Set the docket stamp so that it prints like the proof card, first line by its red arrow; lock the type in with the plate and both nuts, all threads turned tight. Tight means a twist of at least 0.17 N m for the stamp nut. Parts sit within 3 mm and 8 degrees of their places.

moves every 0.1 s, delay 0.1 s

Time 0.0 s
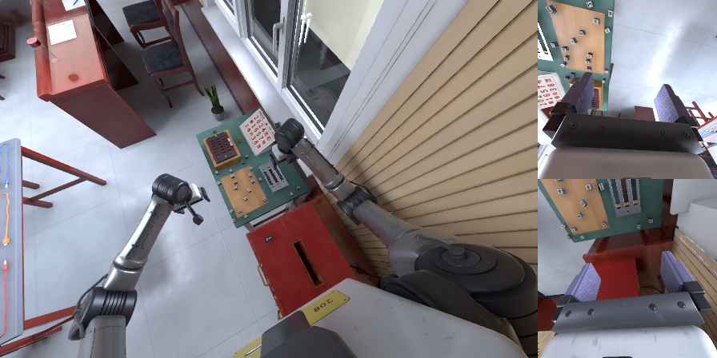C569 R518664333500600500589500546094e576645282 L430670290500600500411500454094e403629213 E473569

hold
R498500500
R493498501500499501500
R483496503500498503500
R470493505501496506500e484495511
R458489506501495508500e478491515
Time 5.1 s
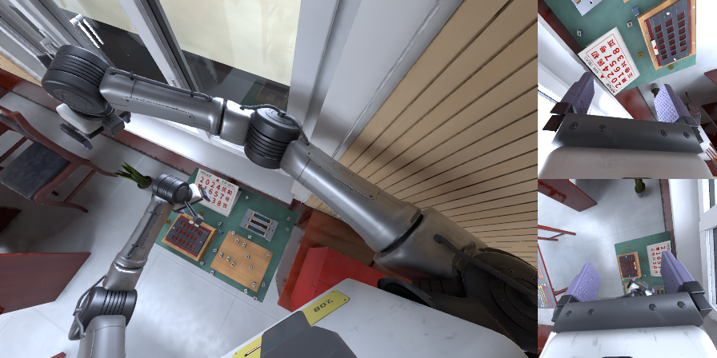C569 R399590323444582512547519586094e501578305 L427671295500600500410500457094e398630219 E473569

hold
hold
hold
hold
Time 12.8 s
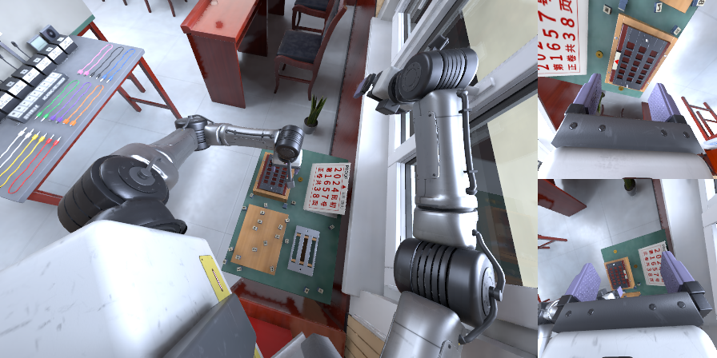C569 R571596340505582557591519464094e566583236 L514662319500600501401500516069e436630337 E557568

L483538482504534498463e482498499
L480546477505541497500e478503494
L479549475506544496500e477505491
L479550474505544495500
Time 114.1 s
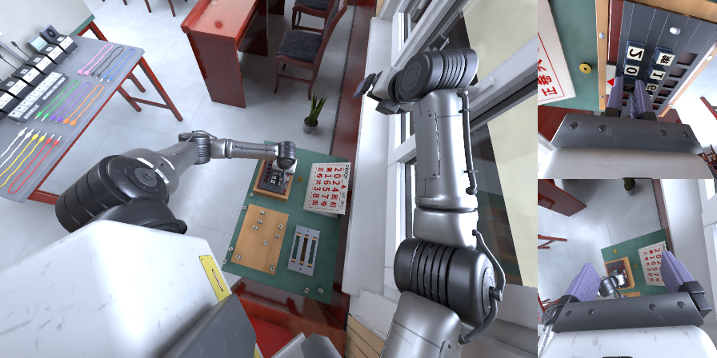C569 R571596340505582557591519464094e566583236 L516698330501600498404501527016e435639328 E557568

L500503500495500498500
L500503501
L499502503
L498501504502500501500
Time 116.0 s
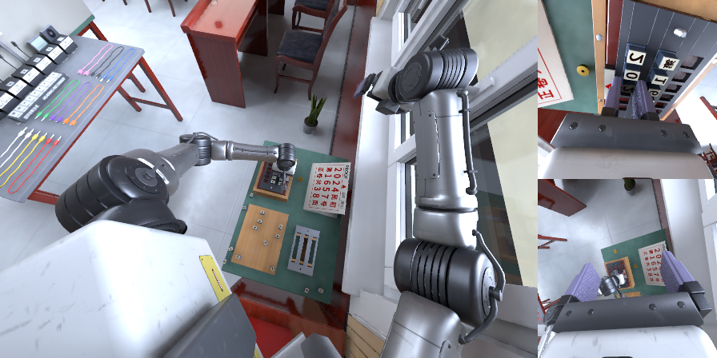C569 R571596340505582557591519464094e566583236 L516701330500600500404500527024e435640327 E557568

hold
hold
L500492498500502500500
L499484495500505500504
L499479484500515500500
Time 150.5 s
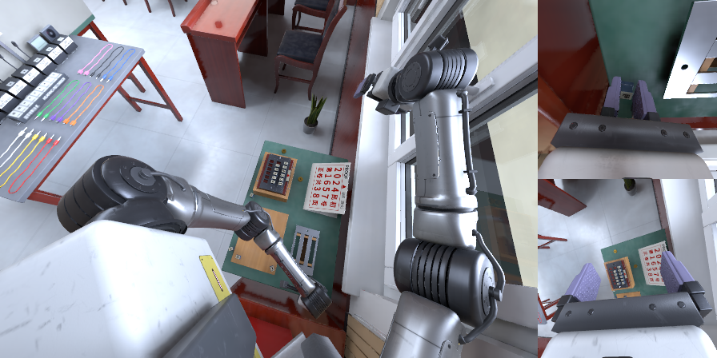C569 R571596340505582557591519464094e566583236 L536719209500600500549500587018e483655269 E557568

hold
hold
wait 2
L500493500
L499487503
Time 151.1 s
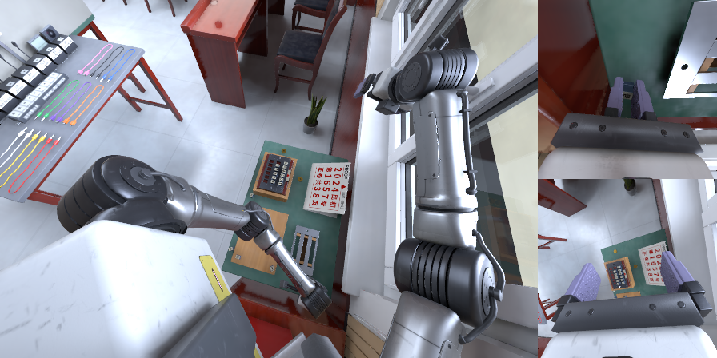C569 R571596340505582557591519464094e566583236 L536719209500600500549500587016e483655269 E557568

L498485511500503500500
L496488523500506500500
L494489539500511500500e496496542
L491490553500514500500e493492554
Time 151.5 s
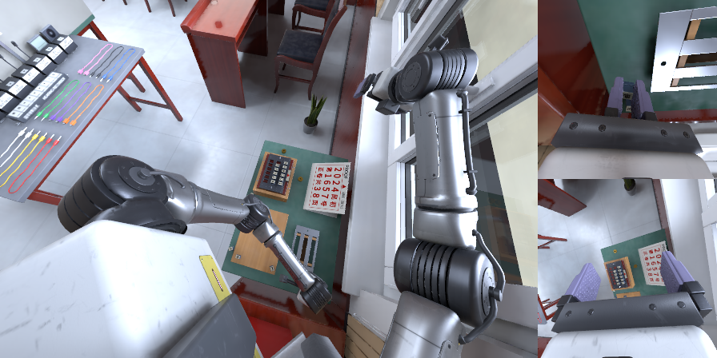C569 R571596340505582557591519464094e566583236 L535713215500600499554500584016e483655275 E557568

L489489562500516500500
L488488563500517500500
L488488563500518500500
L489488563501517500500
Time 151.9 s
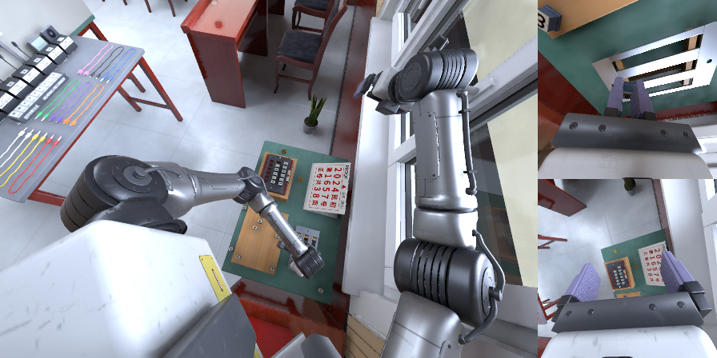C569 R571596340505582557591519464094e566583236 L531708240501600499572500569016e478650298 E557568

L489488563501517500500
L489488563500517501500
L489488563500517501500
L489487564500517500500
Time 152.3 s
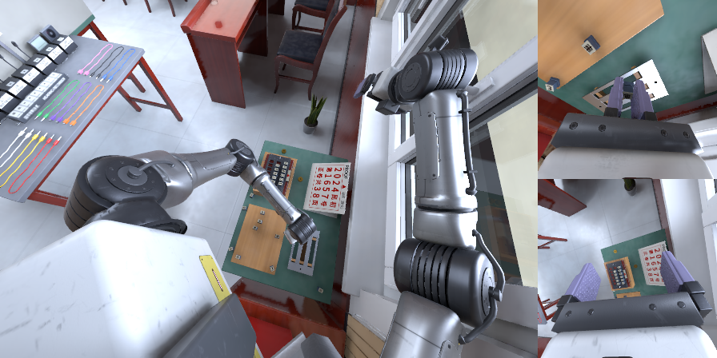C569 R571596340505582557591519464094e566583236 L526703266500600499587500549016e470641320 E557568

L488488563500517500500
L488488563500517500500e476465537
L489488563500518500500
L489487564500518500500
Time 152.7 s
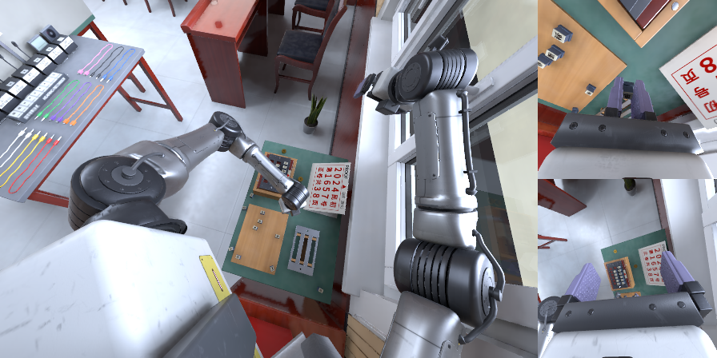C569 R571596340505582557591519464094e566583236 L521698292501600499596500527016e460627337 E557568

L489488563500517500500
L488488563500517500500
L489487563501517500500
L489487563501517500500
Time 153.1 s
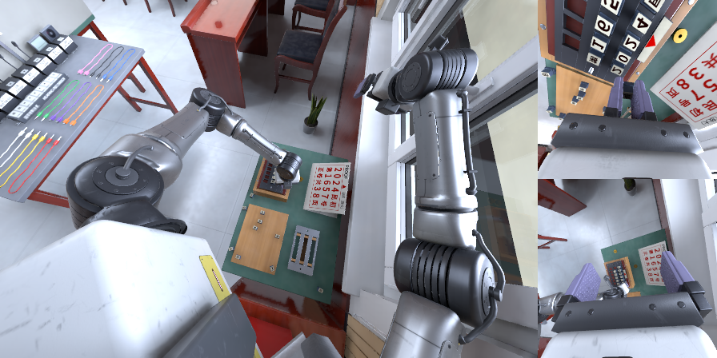C569 R571596340505582557591519464094e566583236 L516693318500600499600500502016e449614347 E557568

L489488561500517500500
L490490557500516500500
L492495545500512500500
L495503530500508500500
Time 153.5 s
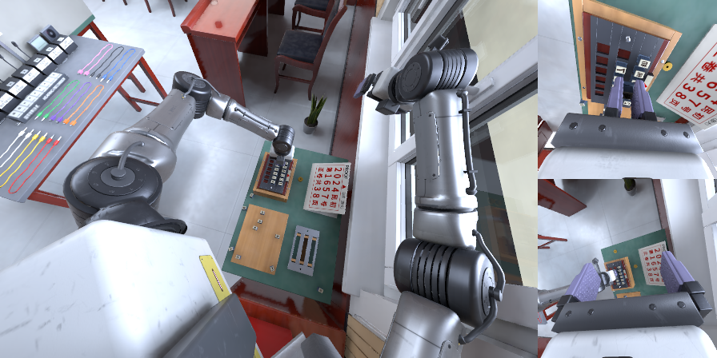C569 R571596340505582557591519464094e566583236 L512688343500600499598500479016e441604352 E557568

L497517515501505500500
L499527505
L500527499e510510496
L500519499
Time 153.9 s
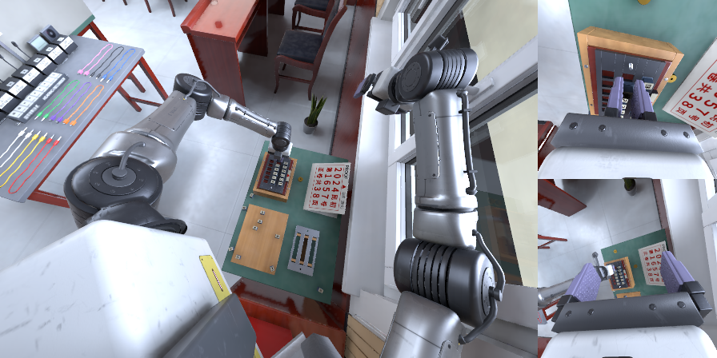C569 R571596340505582557591519464094e566583236 L511695349500600500596500473016e441605351 E557568

L500509500
hold
hold
L500500500
L500500500499500500500
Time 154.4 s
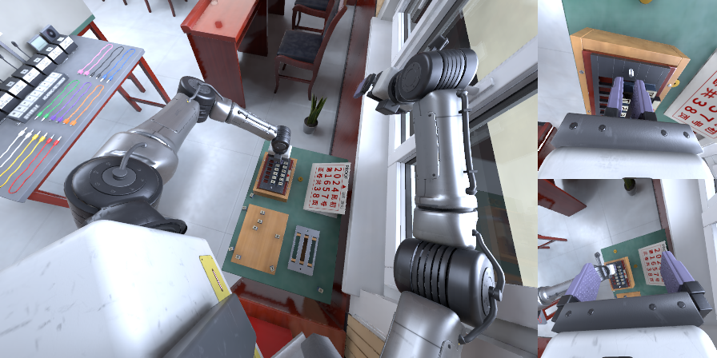C569 R571596340505582557591519464094e566583236 L511699348500600500596500473016e443607351 E557568

hold
hold
hold
L501500500495500498500
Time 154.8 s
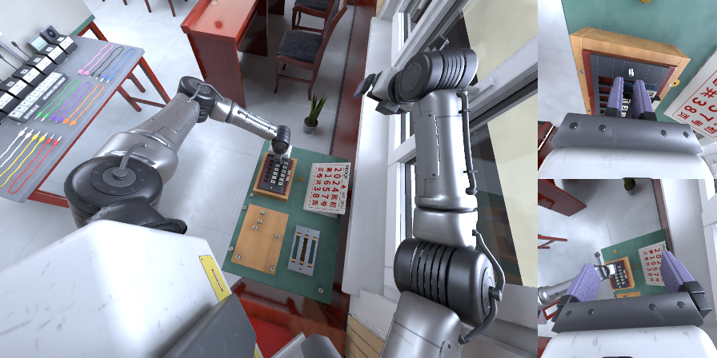C569 R571596340505582557591519464094e566583236 L511699348500600499596500473016e443607351 E557568

L502501500491500496500
L502502501493500496500
L501502501497500498500
L499502502
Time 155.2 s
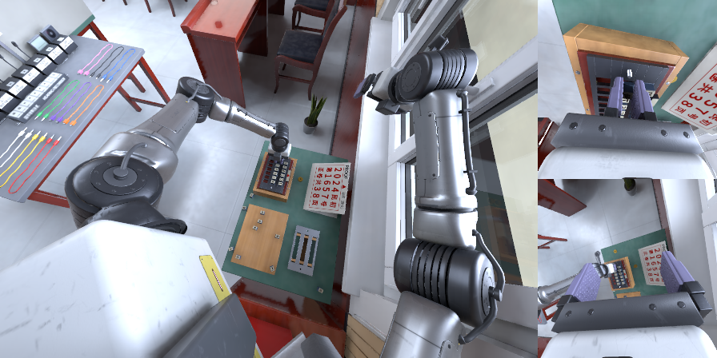C569 R571596340505582557591519464094e566583236 L512699349504600491596494473016e442607350 E557568

L498502503
L497502503503500502500
L498502502507500503500
L499503501508500504500
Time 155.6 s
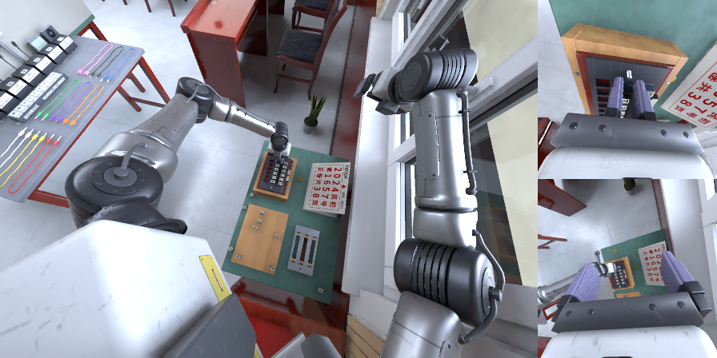C569 R571596340505582557591519464094e566583236 L512700349504599491596493474016e442607351 E557568

L499505501507500503500
L499506500
L499508500
hold
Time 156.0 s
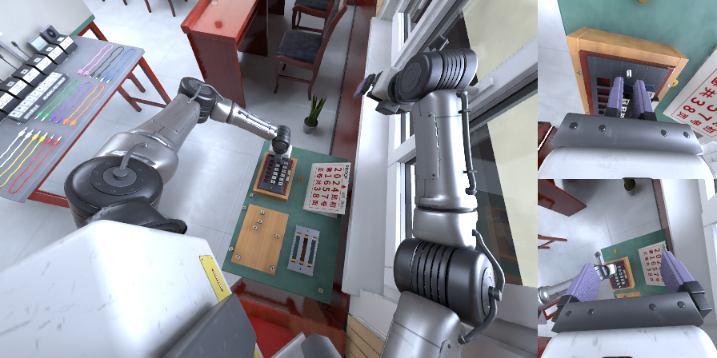C569 R571596340505582557591519464094e566583236 L512700349501600499596498473016e443608350 E557568

L500500499500500500500
L499500500501500500500
hold
hold
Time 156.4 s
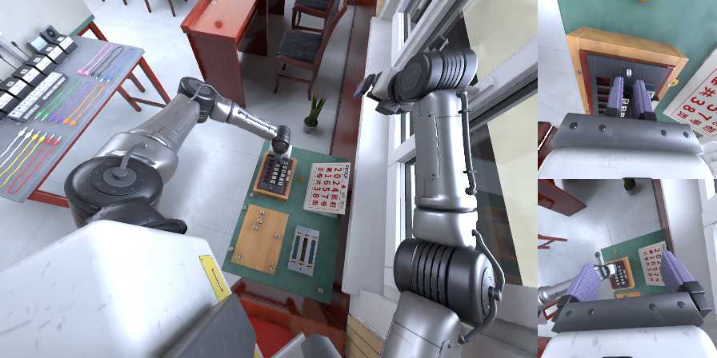C569 R571596340505582557591519464094e566583236 L512699348501600499596498473016e443608350 E557568

hold
hold
L500499501500500501500
hold
L500498501
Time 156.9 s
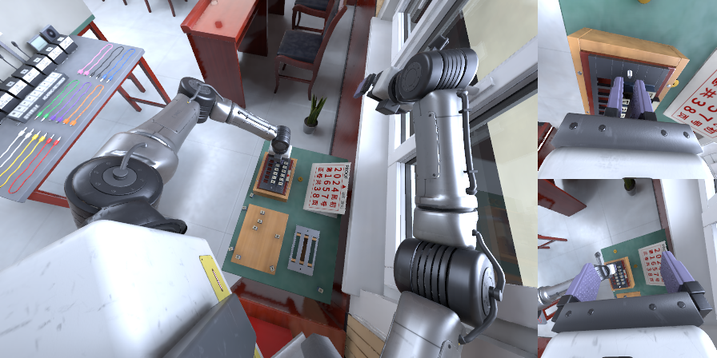C569 R571596340505582557591519464094e566583236 L511699349501600499596499473016e443608350 E557568

L500498500
L500498500
L500499500
hold
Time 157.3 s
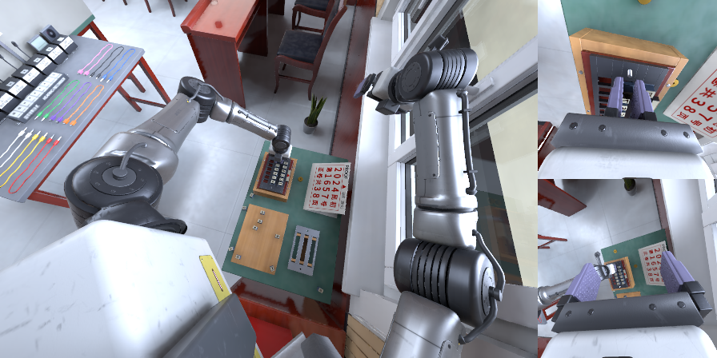C569 R571596340505582557591519464094e566583236 L512699349500600499596500473016e443607351 E557568

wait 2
L499501500499500503500
L499502499496501508500
L500502498494501509500
L501502499
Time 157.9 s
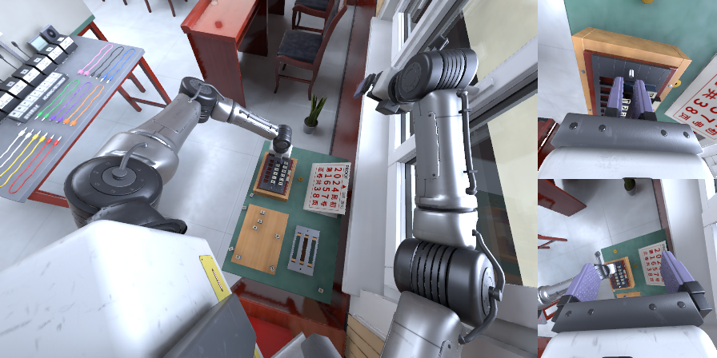C569 R571596340505582557591519464094e566583236 L511699349495600497596504473016e445608350 E557568

L501502501
L502502502
L504502502501500499500
L504502501503500496500
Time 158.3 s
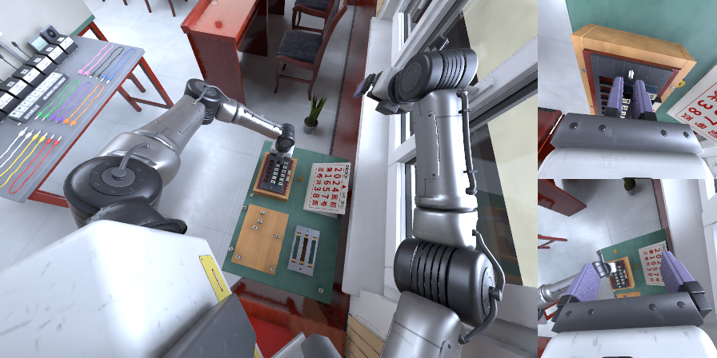C569 R571596340505582557591519464094e566583236 L512700349491599494596507472016e448608350 E557568

L502501501504500494500
L501501501504500494500
L500502500504500495500
L499503500
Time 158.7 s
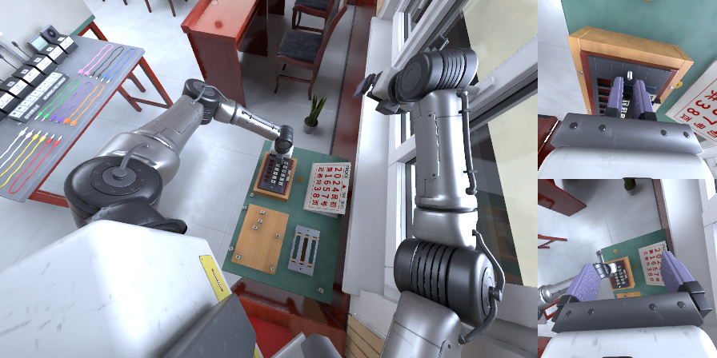C569 R571596340505582557591519464094e566583236 L512700349496600497596503473016e446608350 E557568

L499504500501500498500
hold
hold
L500501500500500500510
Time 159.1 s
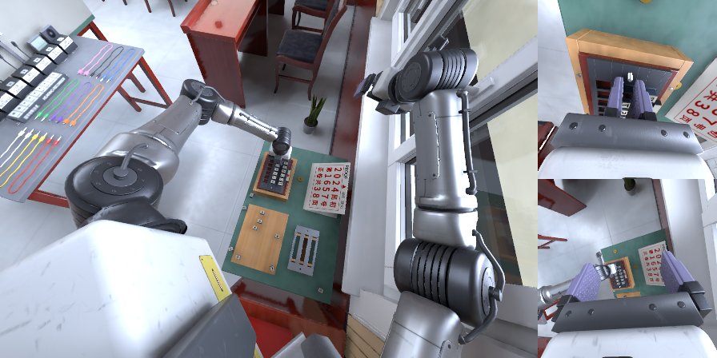C569 R571596340505582557591519464094e566583236 L511701349499600500596501473016e444609350 E557568

L500501500500500500508
hold
hold
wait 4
L499493499500499500500
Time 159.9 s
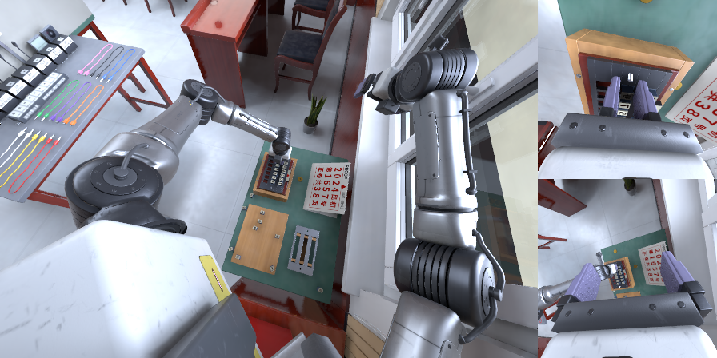C569 R571596340505582557591519464094e566583236 L511702349499600500596501473024e445609350 E557568

L498485497500496500508
L492477492500488500500
L484475484500477500500
L473482473500464500500
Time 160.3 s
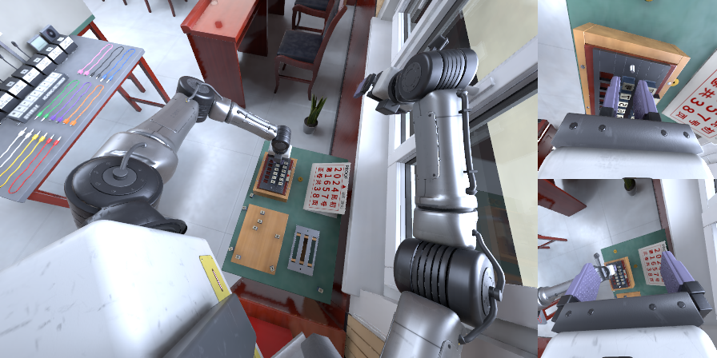C569 R571596340505582557591519464094e566583236 L510696347499600500598501480024e441606351 E557568

L466491465500454500500
L462497461500448500500
L461498461500446500500e471498496
L461499461500446500500e473498495
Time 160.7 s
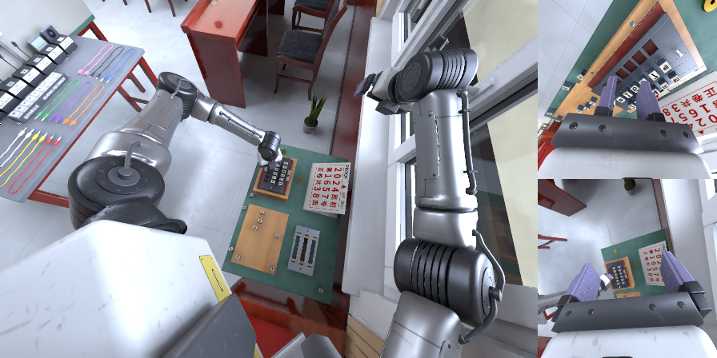C569 R571596340505582557591519464094e566583236 L497691334500600500592500539032e429604351 E557568

L462500461500446500500e475500494
L463504462500448500500
L467510466500453500500
L474522474500463501500
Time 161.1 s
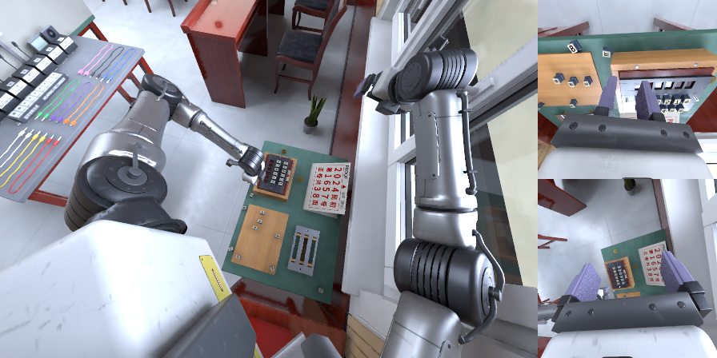C568 R572591346505582557591519464094e567579243 L483687325500600501540499591032e419600356 E557568

L483533482500475501500
L492540491500487500500
L497540497
L499531500
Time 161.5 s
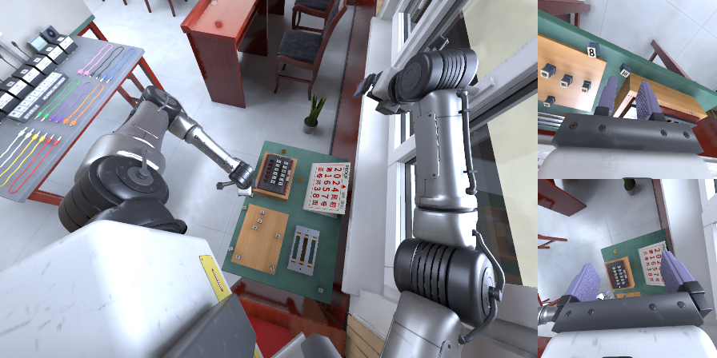C569 R571596340505582557591519464094e566583236 L474703310499600501502499600032e415612344 E557568

L500519500
L500508500
hold
hold
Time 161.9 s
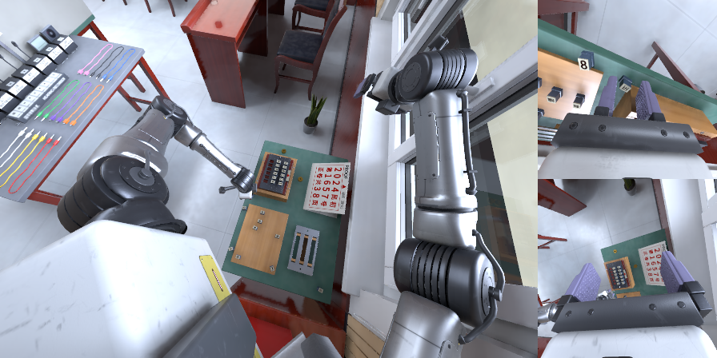C569 R571596340505582557591519464094e566583236 L474712310499600501501499600032e417617342 E557568

L500500500
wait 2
L500503500
L500507500
L500512500
L500514500
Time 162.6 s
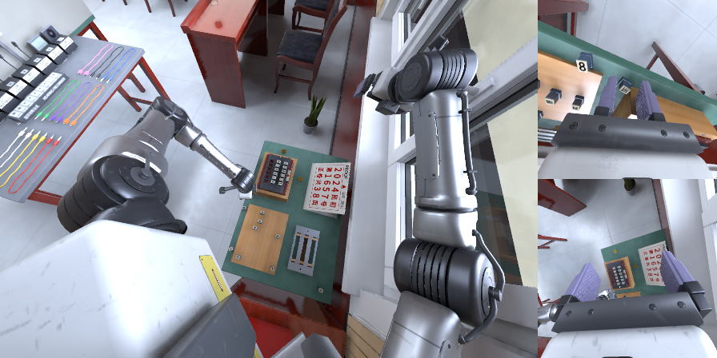C569 R571596340505582557591519464094e566583236 L474714310500600501501499600032e418617342 E557568

L500512500
L500508500
L500504500
hold
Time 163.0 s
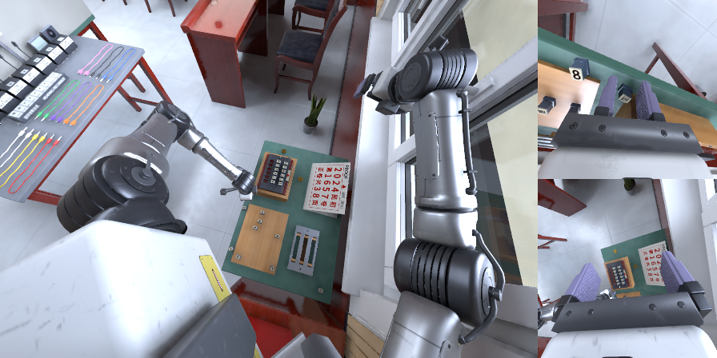C569 R571596340505582557591519464094e566583236 L473719310499600501501499600032e419620340 E557568

hold
L500500500499500500475
hold
L500500501500500500500
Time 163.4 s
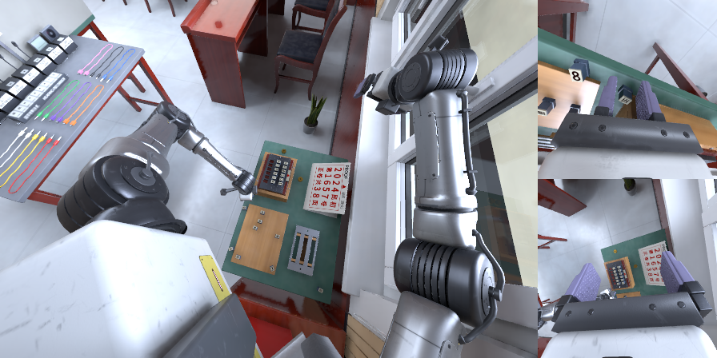C569 R571596340505582557591519464094e566583236 L473719310500600500501500600032e419620340 E557568

hold
hold
hold
hold
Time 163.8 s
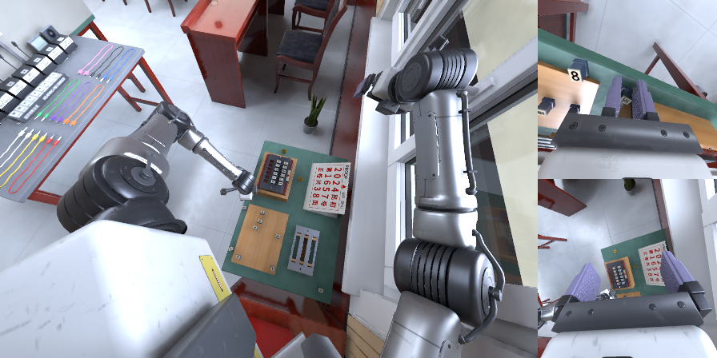C569 R571596340505582557591519464094e566583236 L473719310500600500501500600020e419620340 E557568

hold
hold
hold
L500500500500500500512
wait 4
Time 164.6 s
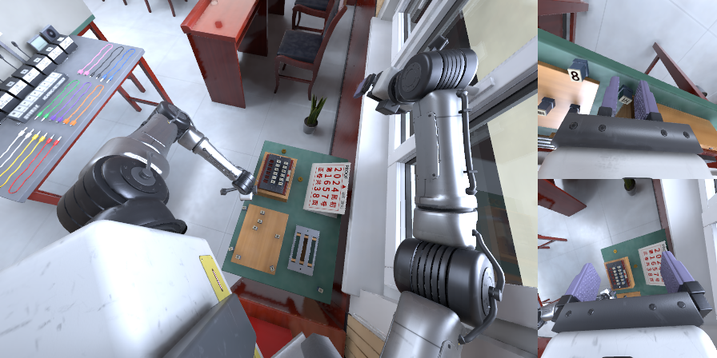C569 R571596340505582557591519464094e566583236 L473719310500600500501500600031e419620340 E557568

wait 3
L500494500
L501487500
L501484500
L500485500
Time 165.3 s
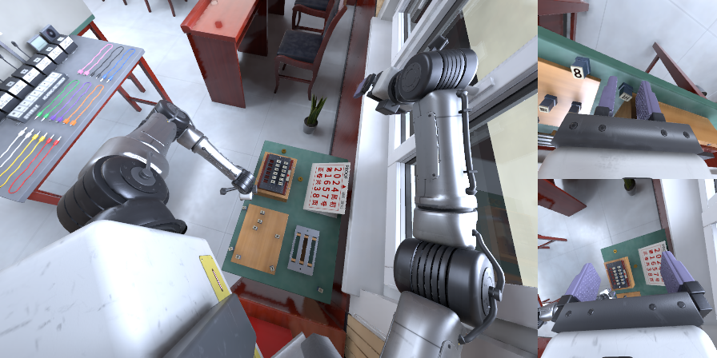C569 R571596340505582557591519464094e566583236 L474716310500600500501500600032e418619341 E557568

L499491499
hold
L500500500
hold
